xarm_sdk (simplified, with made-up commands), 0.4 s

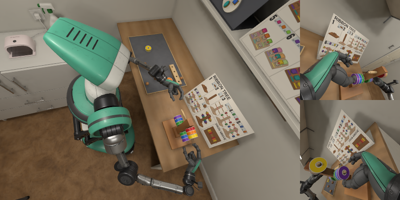R 466 -415 927, -2 100 4, 98 3 -20, 61, tips 15 9 124, 23 85 125, 6 85 125, -10 40 66, -22 39 59. L 475 -123 1010, -4 -96 -27, -99 0 15, 37, tips 15 -21 124, 24 -73 125, 6 -73 125, -10 -40 66, -22 -39 60. Base. Camera 100 -411 1783, 24 37 -90, 95 -30 13
right.set_servo_cartesian([466.1, -414.9, 926.9, -78.7, -78.1, -10.0])
right.set_gripper_position(540)
right.move_thumb(14.6, 8.6, 124.2)
right.move_index(23.3, 84.6, 125.4)
right.move_middle(6.1, 84.6, 125.1)
right.move_ring(-10.1, 40.0, 66.0)
right.move_little(-21.6, 38.8, 59.4)
left.set_servo_cartesian([474.5, -123.0, 1010.5, 151.3, -71.9, -62.7])
left.set_gripper_position(325)
left.move_thumb(14.9, -21.1, 124.2)
left.move_index(23.9, -72.9, 125.0)
left.move_middle(6.2, -72.7, 125.2)
left.move_ring(-9.9, -40.1, 66.0)
left.move_little(-21.5, -39.2, 59.6)
base.move(0.0, 0.0, 0.0)

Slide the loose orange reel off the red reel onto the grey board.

right.set_servo_cartesian([465.9, -416.3, 927.2, -78.7, -78.1, -10.1])
right.set_gripper_position(543)
right.move_thumb(14.6, 8.5, 124.2)
right.move_index(23.3, 84.8, 125.4)
right.move_middle(6.0, 84.4, 125.1)
right.move_ring(-10.2, 40.0, 66.2)
right.move_little(-21.3, 38.8, 59.5)
left.set_servo_cartesian([492.3, -72.4, 982.9, 169.6, -57.7, -83.0])
left.set_gripper_position(427)
left.move_thumb(14.8, -14.7, 124.2)
left.move_index(23.9, -79.7, 125.0)
left.move_middle(6.2, -79.0, 125.2)
left.move_ring(-10.0, -40.4, 65.6)
left.move_little(-21.0, -39.4, 59.4)
